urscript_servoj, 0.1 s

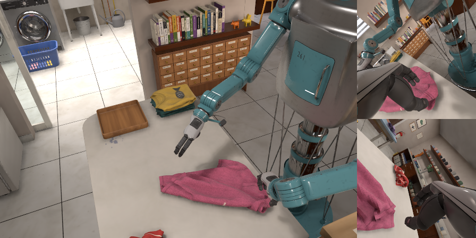R joints 37 0 -34 64 10 -32 -16, 634 -20 151, 51 -4 -86, 65 68 35, 44, tips 15 17 124, 21 76 125, 4 76 125. L joints 38 38 -42 65 95 -80 -96, 427 249 88, -2 -12 -99, 18 98 -12, 47, tips 15 -16 124, 21 -78 125, 4 -78 125. Torso joints 433. Base. Camera 875 715 899, -24 -75 -61, -93 36 -7
servoj([0.6522, 0.0026, -0.5934, 1.1117, 0.1790, -0.5554, -0.2744]) # right
rq_move(138) # right
set_thumb([0.015, 0.017, 0.124]) # right
set_index([0.021, 0.076, 0.125]) # right
set_middle([0.004, 0.076, 0.125]) # right
servoj([0.6577, 0.6607, -0.7331, 1.1401, 1.6568, -1.4043, -1.6690]) # left
rq_move(130) # left
set_thumb([0.015, -0.016, 0.124]) # left
set_index([0.021, -0.078, 0.125]) # left
set_middle([0.004, -0.078, 0.125]) # left
set_torso([0.433])
set_base([0.000, 0.000, 0.0000])

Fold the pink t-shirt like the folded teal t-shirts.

servoj([0.6094, -0.0049, -0.5707, 1.1977, 0.1177, -0.6445, -0.2193]) # right
rq_move(137) # right
set_index([0.021, 0.077, 0.125]) # right
set_middle([0.004, 0.077, 0.125]) # right
servoj([0.6093, 0.7120, -0.7005, 1.2412, 1.6646, -1.3415, -1.5598]) # left
rq_move(131) # left
